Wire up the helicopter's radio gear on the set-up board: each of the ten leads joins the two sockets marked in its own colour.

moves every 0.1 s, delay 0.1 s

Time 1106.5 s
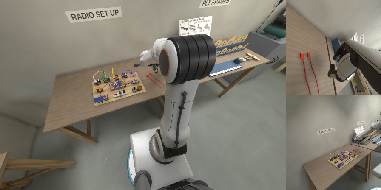C554 R534641433539591514522476594009t525545654i525589657m508561605r486557594l470556584e525533304

R498521513501523518500
R499524512500522518500
R499526511500522518500
R499531510500521517500
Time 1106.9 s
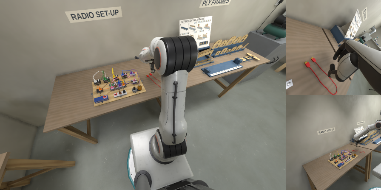C554 R531654439512599504563490577009t525545654i525589657m508561605r486557594l470556584e523541320

R499532509500518514500
R498527507500511509500
R497520506501504503500
R498510503
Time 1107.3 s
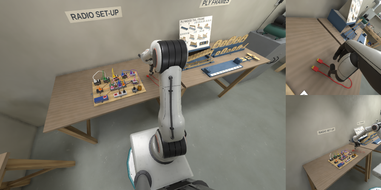C554 R529666443498600502577500564009t525545654i525589657m508561605r486557594l470556584e522547329

hold
hold
hold
hold
hold
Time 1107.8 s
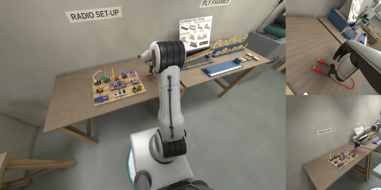C554 R529667443498600503577499564009t525545654i525589657m508561605r486557594l470556584e522548329

R500499498
hold
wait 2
R493503508500502501500
R486508516500503501500
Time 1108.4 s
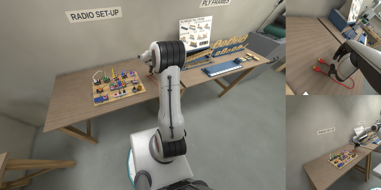C554 R528667443498600503577500564009t525545654i525589657m508561605r486557594l470556584e522549331

R485513516500504500500
R490513510500504499500
R494512506
R497512504
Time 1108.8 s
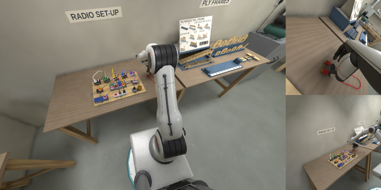C554 R523672449498600502580500560009t525545654i525589657m508561605r486557594l470556584e519554336

R499510501
R500508500
R503504502501501501500
R507502504500502501500
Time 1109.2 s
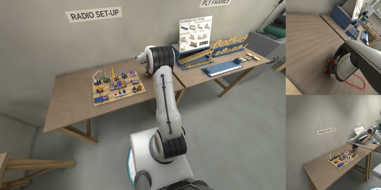C554 R522677450498600503580500560009t525545654i525589657m508561605r486557594l470556584e518557339

R510502505500504500500
R510501505500504500500t500500501
R509501505500504500500
R508501504501504499500
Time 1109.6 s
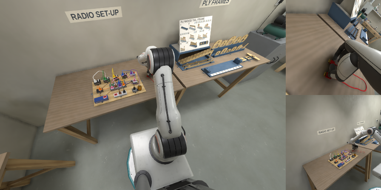C554 R525678452498600502583501556009t525544654i525589657m508561605r486557594l470556584e519560341

R505504502501503499500t500501500
R502504501
hold
hold
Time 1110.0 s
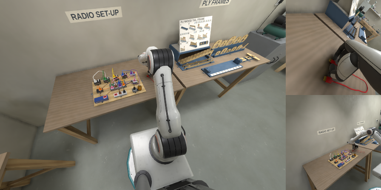C554 R528679454498600503585500552008t524545654i525588656m508561605r486557594l470556584e519562343

Ri500500501
Rt500504500i500496501
hold
Rt500504500i500496501
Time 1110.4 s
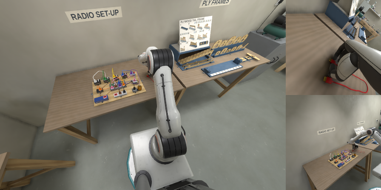C554 R528679454499600504585499552004t524548654i525585656m508561605r486557594l470556584e519562343

Rt500503500i500496501
Rt500499500i500499500
Rt501502498i501497498m500501497r500501497l500500498
Rt501505497i501494497m500500495r500500496l501500496
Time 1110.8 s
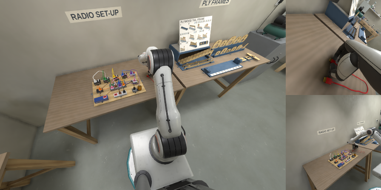C554 R528679454499600504585499552003t524548654i525585656m509561605r486557594l470556584e519562343

Rt501506498r500500496l501501496
R500500498t501506498i501494498m500500495r500500496l501501496
R500497498i501494499m500500496r500500496l501501497
R500492498t501506498m500500496r500501496l500501497
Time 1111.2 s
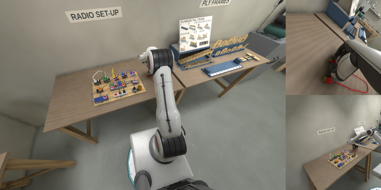C554 R528679454499600503585500552002t524549653i526583655m509562597r486557588l470557578e519561343

R500487499t501507498m500500496r500501496l500501497
R500482500i501493497m501500496r500501496l500501497
R500479500t501508497m501500496r500501496l500501497
R500483499m500501497r500501497l500501497
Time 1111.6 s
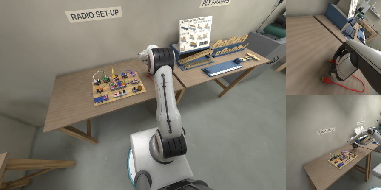C554 R528672454499600503585499552001t524549654i526583656m509561592r486558583l469558574e520559340

hold
Rm500502498r499502498
hold
R501498499
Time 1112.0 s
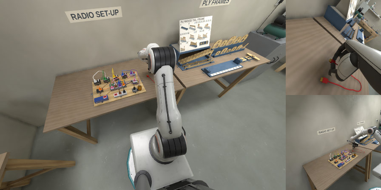C554 R528670454499600503585500552002t524550654i526583656m509564590r486560580l469559573e520558340

R499489498
R496477496502499501500
R493462493504498501500
R492451492505498501500
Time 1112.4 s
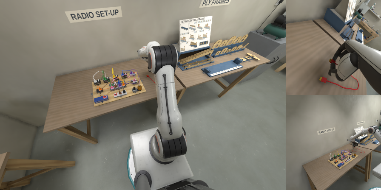C554 R526664453498600505585499553002t524550654i526583656m509564589r486560580l469559572e520555337

R490445491506498501500
R490445491507498500500
R491444491509498499500
R491444491510497499500
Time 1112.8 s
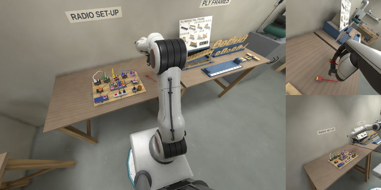C554 R522637450497598518583492556002t524550654i526583656m509564589r486560580l469559572e521542321

R490444491511497499500
R491444491512497498500
R492445492512496498500
R493446492513496498500
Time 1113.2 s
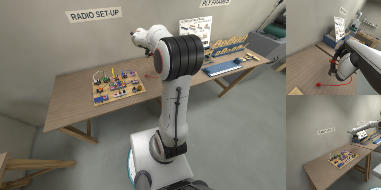C554 R518615447498594534580481557002t524550654i526583656m509564589r486560580l469559572e522535309

R493446492514497499500
R493445492514496499500
R495446493514496499500
R496446494515496500500
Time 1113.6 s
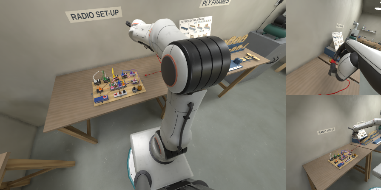C554 R515591446498585553576467556002t524550654i526583656m509564589r486560580l469559572e525531295

R496446493515496500500
R497447492515496499500
R497446492516496499500
R499446491516496500500
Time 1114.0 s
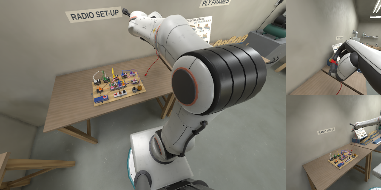C554 R513563444495569572572452551002t524550654i526583656m509564589r486560580l469559572e529528280

R500447491515496500500
R502447490515496499500
R502447489515496499500
R500448487515496499500
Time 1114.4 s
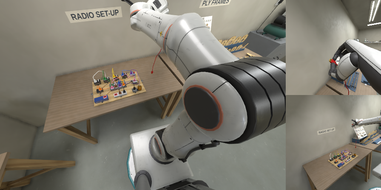C554 R512539440491551585568441543002t524550654i526583656m509564589r486560580l469559572e532528271

R495451487514496497500
R489456488513496496500
R487467491511497496500
R487477494509498496500
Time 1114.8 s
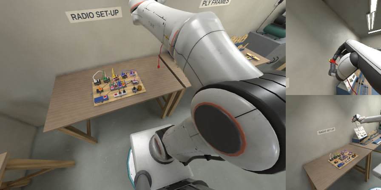C554 R509520436488536592563431535002t524550654i526583656m509564589r486560580l469559572e534528267

R490488497505498497500
hold
hold
hold
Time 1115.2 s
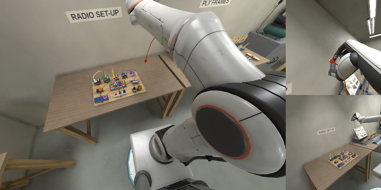C554 R506516435488531594560427532002t524550654i526583656m509564589r486560580l469559572e534528267

hold
hold
Rt502508498r500502499
R502500500
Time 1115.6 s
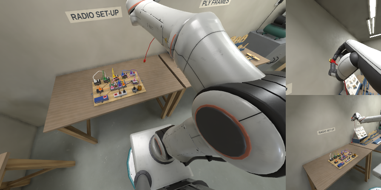C554 R506516435487531594560427532002t524550654i526583656m509564589r486560580l469559572e534528267

hold
hold
hold
hold
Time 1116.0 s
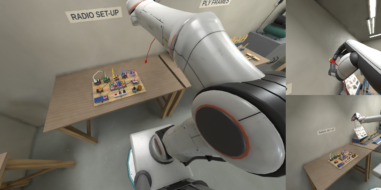C554 R506516435487531594560427532002t525550655i526583656m509564589r486561579l469559572e534528267

hold
hold
hold
hold
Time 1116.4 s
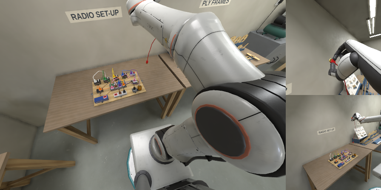C554 R506516435487531594560427532002t525550655i526583656m509564589r486561579l469559572e534528267

hold
hold
hold
hold
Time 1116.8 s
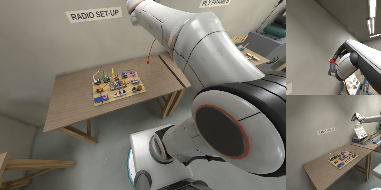C554 R506516435487531594560427532002t525550655i526583656m509564589r486561579l469559572e534528267

hold
hold
hold
hold
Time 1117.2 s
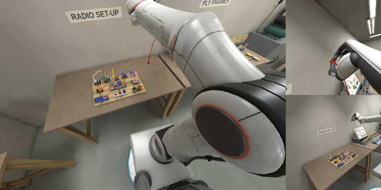C554 R506516435487531594560427532002t525550655i526583656m509564589r486561579l469559572e534528267

hold
hold
hold
hold
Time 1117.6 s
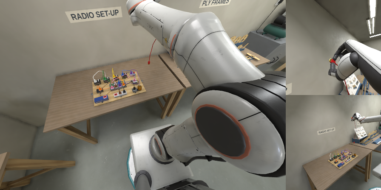C554 R506516435487531594560427532002t525550655i526583656m509564589r486561579l469559572e534528267

hold
hold
hold
hold
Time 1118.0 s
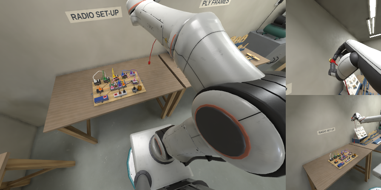C554 R506516435487531594560427532002t525550655i526583656m509564589r486561579l469559572e534528267

hold
hold
hold
hold
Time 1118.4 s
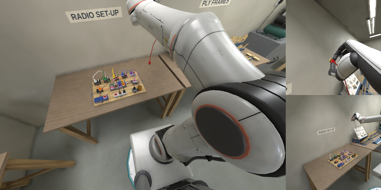C554 R506516435487531594560427532002t525550655i526583656m509564589r486561579l469559572e534528267

hold
hold
hold
hold
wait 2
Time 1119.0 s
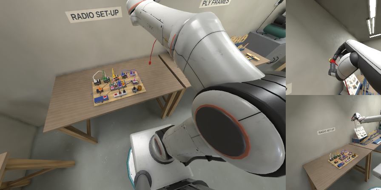C554 R506516435487531594560427532002t525550655i526583656m509564589r486561579l469559572e534528267

hold
R495496497502500499500
R489493495504499497500
R481493492505498495500
R476494490506497494500
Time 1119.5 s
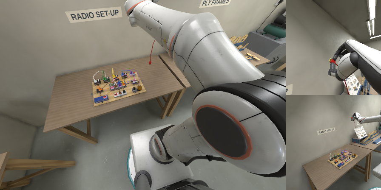C554 R504514434488529595558425530002t525550655i526583656m509564589r486561579l469559572e534528267

R474495489506495495500
R474496489506494495500
R473496488507493495500
R468494485508491495500
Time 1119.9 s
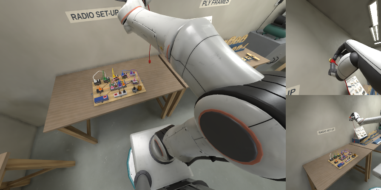C554 R491512429483520597549417526002t525550655i526583656m509564589r486561579l469559572e535529266

R462493483508490494500
R457493480508489493500
R453495478508487492500
R452496477508485492500
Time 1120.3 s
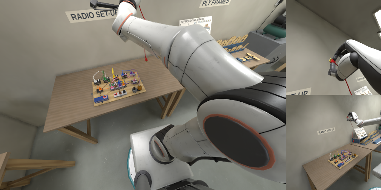C554 R472509421471511595536409522002t525550655i526583656m509564589r486561579l469559572e537529266

R452498476507484493500
R452499474506483494500
R453499473505482493500
R453500471504482493500
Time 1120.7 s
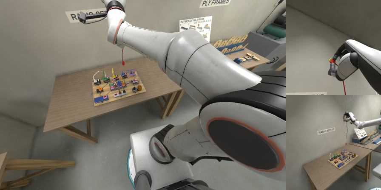C554 R452508412454506589523405519002t525550655i526583656m509564589r486561579l469559572e537529266

R455501470503482493500
R456502469502482493500
R457502468501482492500
R457503467500483492500
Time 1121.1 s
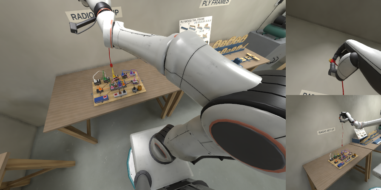C554 R431509398434508575508402518002t525550655i526583656m509564589r486561579l469559572e538529266

R457503468501483492500
R455504470503483492500
R455504471504484492500
R455505470504484491500
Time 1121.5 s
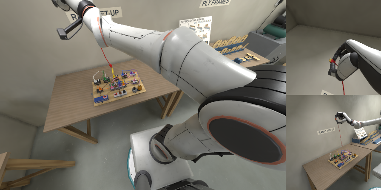C554 R407511381418517555490402514002t525550655i526583656m509564589r486561579l469559572e535528270

R456506470504484491500
R456508469504485491500
R458512471505486491500
R459516474506486491500
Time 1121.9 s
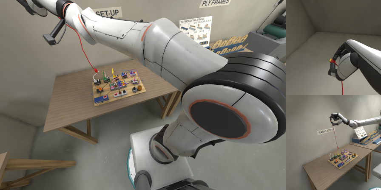C554 R389514369412525540475403505002t525550655i526583656m509564589r486561579l469559572e531528275

R460521479506486490500
R463525482506487490500
R468529484505487489500
R473531487505488489500
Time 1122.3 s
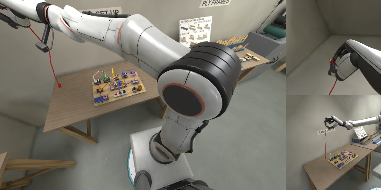C554 R371524357410536525461408490002t525550655i526583656m509564589r486561579l469559572e521529283

R477533489505489489500
R480537490505490488500
R485541492504491487500t500508496i501493497
R491545495503492487500
